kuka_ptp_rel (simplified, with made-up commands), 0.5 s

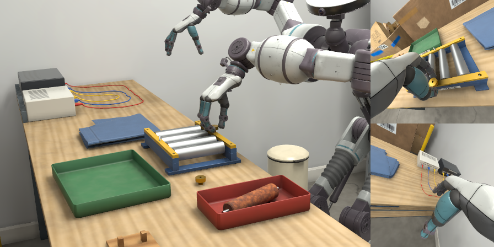R joints 98 135 -47 128 91 -69 51, 362 -652 235, 0 0 -100, 71 -70 -1, 119, tips 21 -14 152, 30 130 154, 6 130 155. L joints 133 26 -89 113 61 -90 87, 708 -76 89, 1 1 -100, -100 1 -1, 29, tips 21 -34 153, 34 -85 155, 9 -82 154. Torso joints 289. Base. Camera 1782 1116 575, -60 -75 -29, -77 63 -4

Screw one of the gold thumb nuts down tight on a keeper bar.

R: PTP_REL {A1 -0.04, A2 -0.11, A3 -0.14, A4 -0.14, A5 -0.06, A6 0.07, A7 -0.06}
L: PTP_REL {A1 -0.05, A2 -0.36, A3 0.07, A4 -0.76, A5 0.00, A6 0.09, A7 -0.43}
L: GRIP(13.0)
L: SET_thumb({thumb_x 1.8, thumb_y -15.5, thumb_z -4.3})
L: SET_index({index_x -1.0, index_y 5.1, index_z -1.4})
L: SET_middle({middle_x -0.1, middle_y 8.8, middle_z -2.0})
SET_base({forward 0.1, left -0.5, turn_left -0.04})
